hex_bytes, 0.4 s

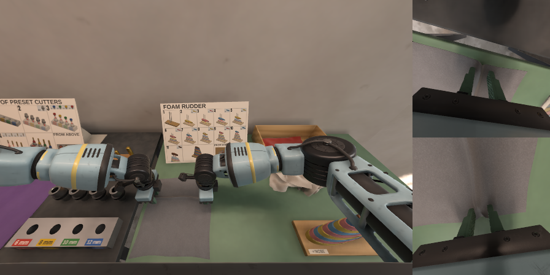R -3 575 249, 0 100 -1, -4 1 100, 27. L -216 575 251, 0 100 0, -4 0 100, 27. Base. Head 0 43. Camera 588, 0 68 73, 100 0 0

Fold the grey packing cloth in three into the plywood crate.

8027FB8007F47FD7FFCFA800800800800800800CF9800800800800800
